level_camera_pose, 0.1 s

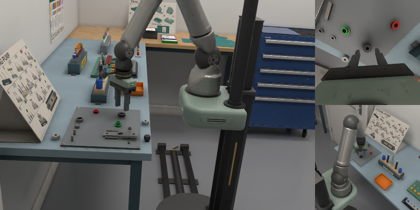R -102 549 1345, 0 100 1, -68 0 74, 46. Base. Camera 598, 3 37 93, 100 -7 0
R474637586500600501432500574046 B500500500

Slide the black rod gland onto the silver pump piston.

R474639586500600500432500574046
